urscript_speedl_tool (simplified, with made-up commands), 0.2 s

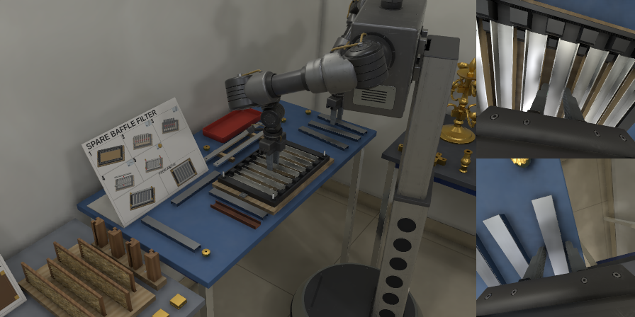R 416 1083 1980, 0 100 0, 69 0 73, 39. L 119 1061 1599, 3 100 -2, 61 0 79, 29. Base. Camera 1949, -1 54 84, 100 1 0

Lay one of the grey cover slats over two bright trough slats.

right: speedl(in_tool([0.001, -0.001, 0.003, 0.00, 0.00, 0.00]), a=5)
right: rq_move(165)
left: speedl(in_tool([-0.007, 0.001, 0.017, 0.01, 0.16, 0.00]), a=5)
left: rq_move(255)
set_base([0.000, 0.000, 0.00])
